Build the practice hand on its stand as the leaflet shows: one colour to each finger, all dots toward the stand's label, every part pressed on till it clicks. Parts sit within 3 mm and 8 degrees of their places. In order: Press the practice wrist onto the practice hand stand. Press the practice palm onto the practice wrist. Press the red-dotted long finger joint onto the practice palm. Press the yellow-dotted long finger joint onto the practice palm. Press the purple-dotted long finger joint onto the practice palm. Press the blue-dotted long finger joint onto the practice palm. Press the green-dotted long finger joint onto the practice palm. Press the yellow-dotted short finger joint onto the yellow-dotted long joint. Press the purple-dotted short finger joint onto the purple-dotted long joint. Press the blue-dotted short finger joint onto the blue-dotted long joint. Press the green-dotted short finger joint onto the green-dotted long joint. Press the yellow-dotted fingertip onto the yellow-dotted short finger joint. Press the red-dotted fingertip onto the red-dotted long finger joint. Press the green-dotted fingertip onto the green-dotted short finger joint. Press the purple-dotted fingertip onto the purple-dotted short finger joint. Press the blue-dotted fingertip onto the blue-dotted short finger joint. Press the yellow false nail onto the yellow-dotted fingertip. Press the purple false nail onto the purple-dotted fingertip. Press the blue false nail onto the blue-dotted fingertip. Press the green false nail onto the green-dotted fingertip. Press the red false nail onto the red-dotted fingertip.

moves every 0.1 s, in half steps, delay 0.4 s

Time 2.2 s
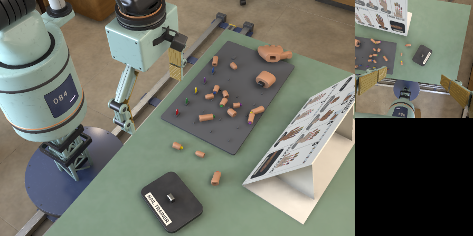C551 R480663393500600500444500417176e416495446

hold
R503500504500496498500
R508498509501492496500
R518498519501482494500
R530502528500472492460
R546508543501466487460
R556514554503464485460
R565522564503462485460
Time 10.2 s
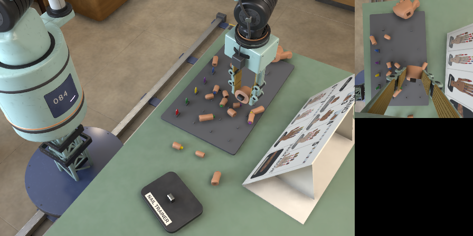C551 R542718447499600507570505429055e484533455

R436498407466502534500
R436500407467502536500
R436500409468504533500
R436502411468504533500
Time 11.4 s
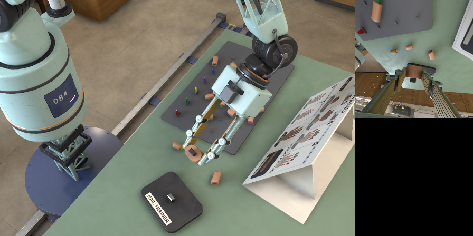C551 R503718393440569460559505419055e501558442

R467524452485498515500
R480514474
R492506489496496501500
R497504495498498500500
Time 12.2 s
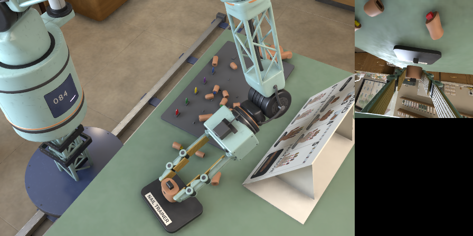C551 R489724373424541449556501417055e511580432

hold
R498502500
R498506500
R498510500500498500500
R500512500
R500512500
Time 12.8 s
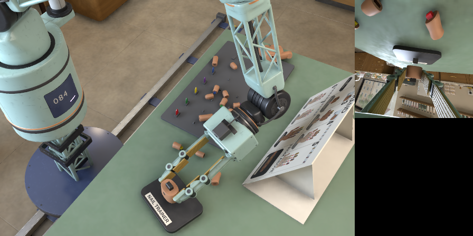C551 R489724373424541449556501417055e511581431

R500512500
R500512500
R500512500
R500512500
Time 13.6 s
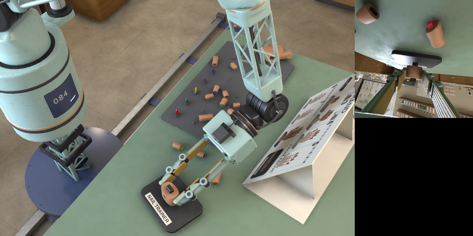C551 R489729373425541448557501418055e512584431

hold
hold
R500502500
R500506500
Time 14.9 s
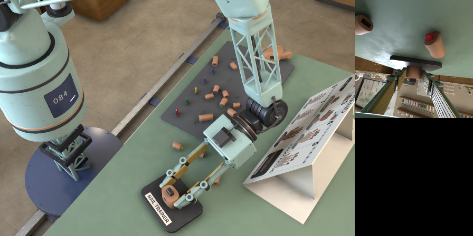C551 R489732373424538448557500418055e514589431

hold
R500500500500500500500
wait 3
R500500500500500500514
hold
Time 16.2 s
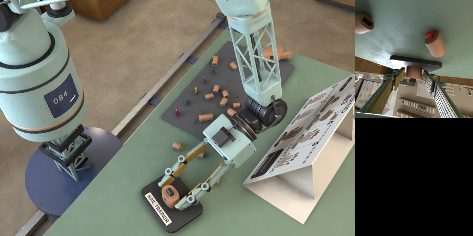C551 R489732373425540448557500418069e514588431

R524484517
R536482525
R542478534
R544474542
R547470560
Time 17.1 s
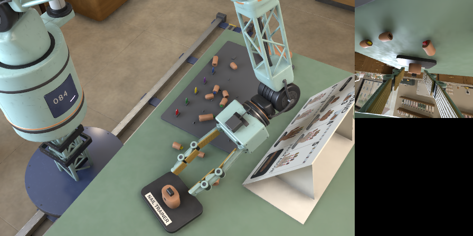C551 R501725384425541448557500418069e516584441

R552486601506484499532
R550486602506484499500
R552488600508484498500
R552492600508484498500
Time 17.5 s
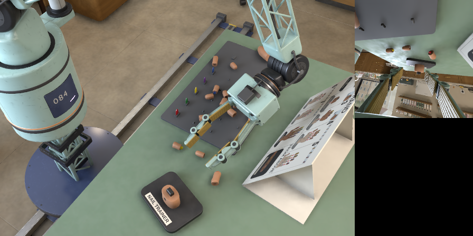C551 R512720403429542444562501422095e518580459

R550494602505484497500
R550494602505484497500
R550494602506486499500
R552496600508486498500
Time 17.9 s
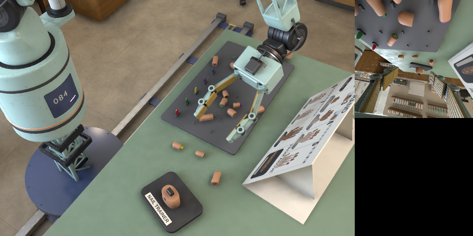C551 R523718424437546437572504431112e518576479

R552498600507486496500
R548496602505486497500
R550498602505484497500
R550500602506484499500
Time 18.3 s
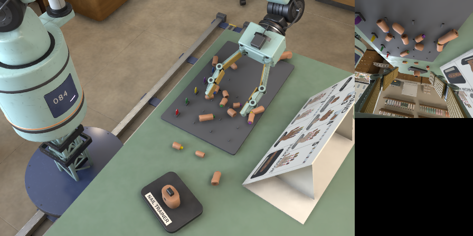C551 R533717446445549432580505440112e517575497

R550500602505484497500
R552502600507484496500
R550502600507484496500
R552502601507484496500
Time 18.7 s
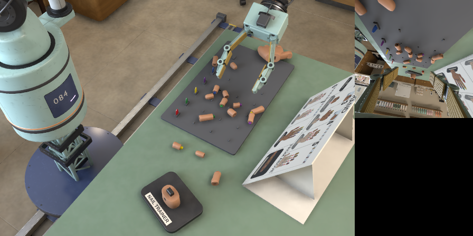C551 R543716467454552428586506449112e514576514

R552506601505484497500
R552504600505482497500
R552506600507480496500
R552506601507480496500
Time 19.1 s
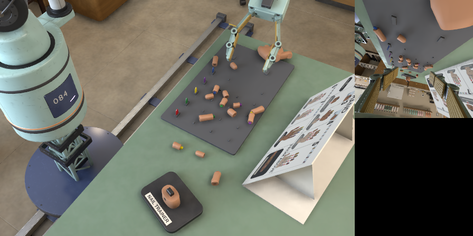C551 R554716489464556426591506460112e512579528

R552510601507478496500
R554512599507476494500
R554512599509476494500
R555518597509478494500
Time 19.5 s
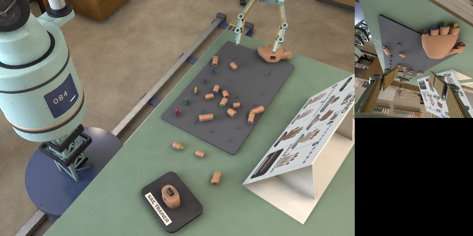C551 R564717510474559424596506472112e509584541

R556522590507480496500
R540518563505486497500
R521512530
R509504506
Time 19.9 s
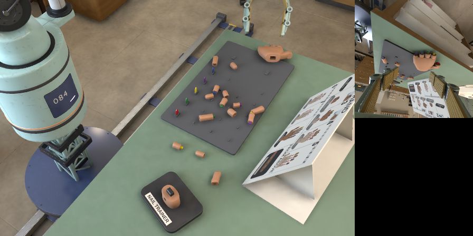C551 R575719531487564424599505487112e506590553

R505504503
hold
hold
hold
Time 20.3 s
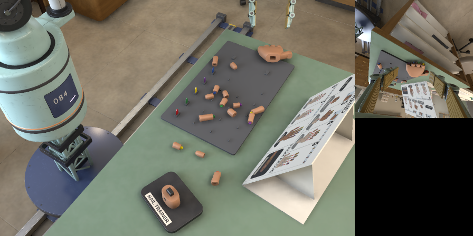C551 R580722540491565425600505493112e506595558

R505508493498498500500
R505518487
R503526477498498500500
R499524474
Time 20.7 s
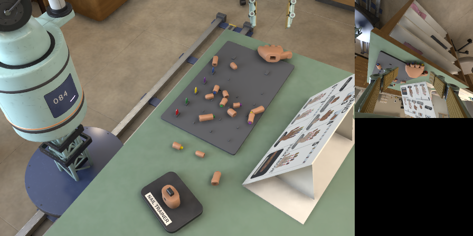C551 R581722540492566425600504493112e506595558

R496524472
R497524474
R496522472
R498522472
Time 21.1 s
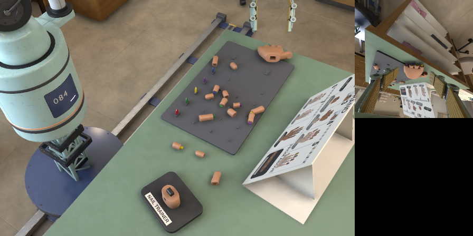C551 R581726536493564424600504494112e507597557

R498522472
R499522474
R498516480
R498512488
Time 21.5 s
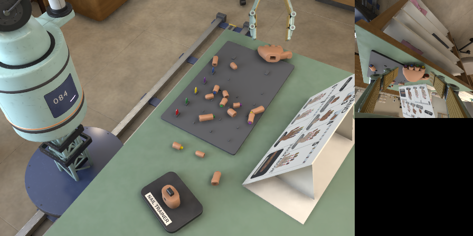C551 R580731530493564424600504494112e509598554

R499506494
R499502496
R499502496
hold
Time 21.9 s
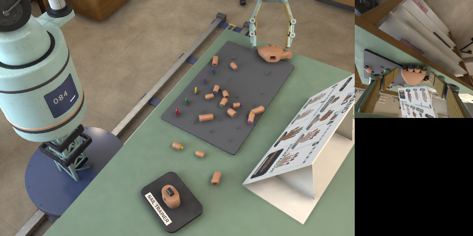C551 R580735526493564424600504494112e510599552

hold
R500500500500500500471
hold
hold
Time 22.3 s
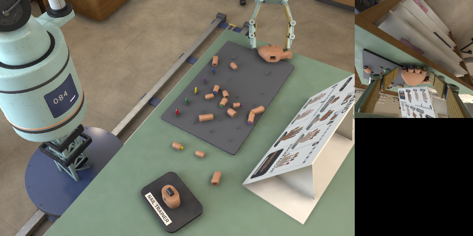C551 R580736525493565424600504494112e510599552

hold
hold
hold
hold
hold
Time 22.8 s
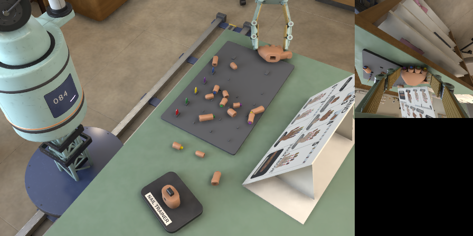C551 R580736525493565424600504494093e510599552

R500492500
R500482498500502498500
R496470493498508492500
R493466487499514484500
R487468478495520478500
R484470473495526477500
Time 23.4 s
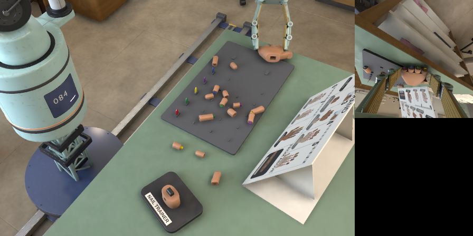C551 R580735525493565424600504494092e510597552

R480474465495528475500
R477474460493530475500
R473474457492530473500
R472476453493530475500
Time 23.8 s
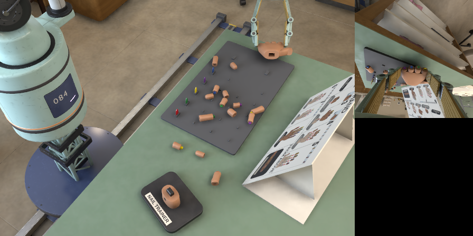C551 R578728522493565424598491483092e509590549

R468478447491530475500
R468476443491530477500
R463476442491530477500
R463478438491530477500
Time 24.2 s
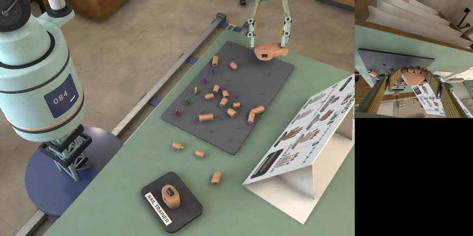C551 R573723514490563423589471464092e508583544

R460480435489532478500
R459480433489532478500
R459480431489532478500
R459480429489532478500
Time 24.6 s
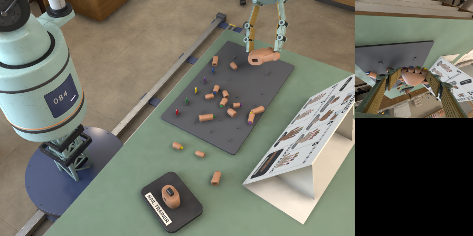C551 R566719502485562423573454449092e507576537

R456484427487532478500
R456482427487532478500
R456484427487530478500
R456484426488532480500
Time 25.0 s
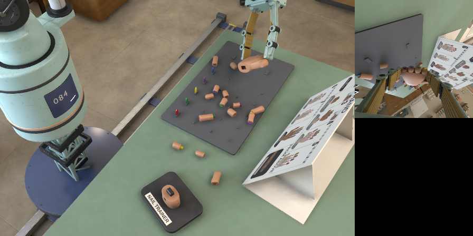C551 R558715487479560423550439439092e507570528

R456484426486532481500
R456484426486532481500
R456486426486530481500
R456488426486530481500
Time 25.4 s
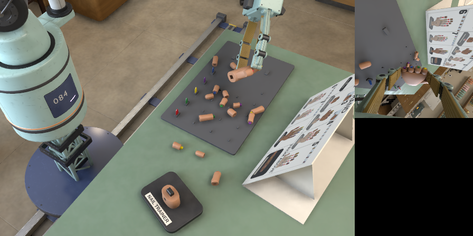C551 R549712472472558424524427436092e507565518

R456488427484532481500
R456488427484532481500
R458488427483530479500
R458488427483530479500
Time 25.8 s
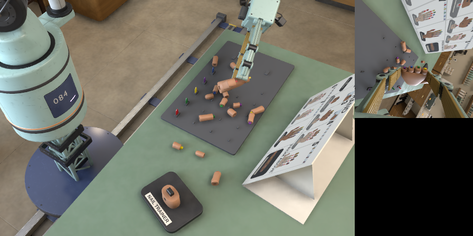C551 R539709456464557426498420440092e507561506

R457490429484530481500
R459492433484530481500
R459492433484530481500
R461492433482530481500
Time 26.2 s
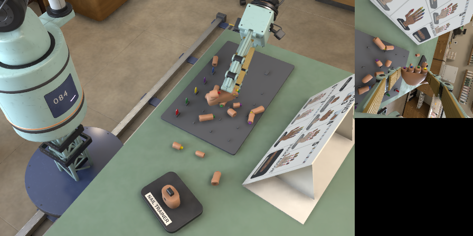C551 R530707441457555429472417452092e507558494

R462492434482530481500
R462492436482528481500
R461492439481528479500
R463494438481528479500
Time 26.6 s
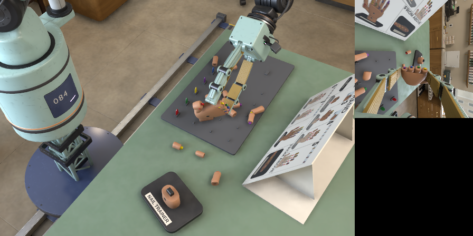C551 R522705427450555433451418470092e506556481

R465496440482528481500
R465496442480528482500
R466496444480528482500
R466496446480528482500
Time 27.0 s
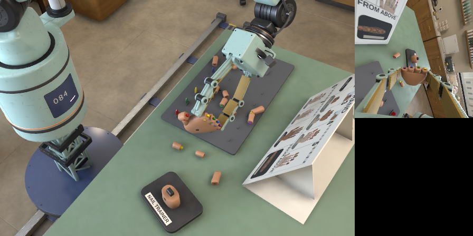C551 R514704413444555438435425493092e504554469

R468496447480528482500
R469496449478526482500
R471498451478526482500
R472498453478526482500
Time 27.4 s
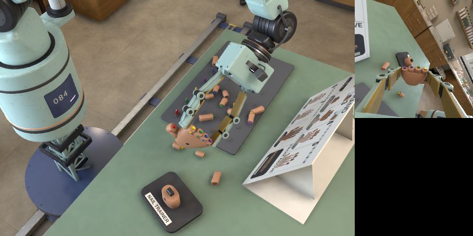C551 R507704401439555443426435517092e502553458

R472498455478526482500
R475498458478526482500
R477500460478526482500
R478502462476526483500
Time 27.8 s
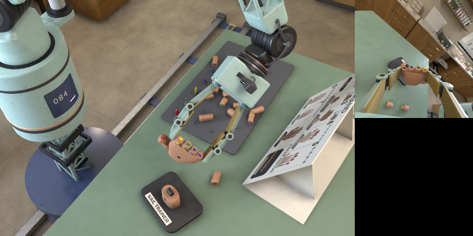C551 R500703390436555447424451541092e499553448

R478502466476526483500
R481502469476524483500
R484502473476524483500
R487502476476520485500
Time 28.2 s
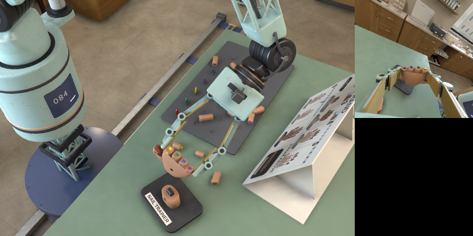C551 R495703381433556452429469563092e497553440

R493502485483514489500
R497500495493506495500
R500498498496502499500
R497498496496502499500
